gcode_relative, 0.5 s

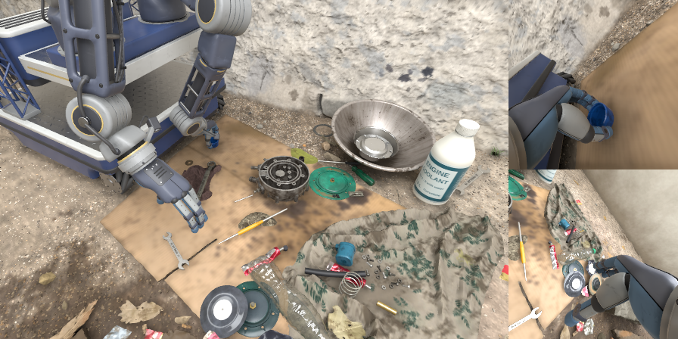R 638 -360 230, -1 0 -100, 100 0 -1, 81, tips 12 -11 103, 18 89 104, 4 90 105, -11 90 102. L 381 63 23, -3 14 -99, 26 -96 -14, 38, tips 13 -13 105, 20 -64 106, 5 -63 105, -8 -34 51. Camera 943 -597 657, -37 63 -68, 87 49 -2

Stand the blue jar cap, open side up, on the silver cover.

T2 G91 G1 X22.2 Y7.4 Z68.5 A-0.1 B0.0 C-3.0 S23.5
T2 M100 (ring) 0.0 -1.0 -3.3
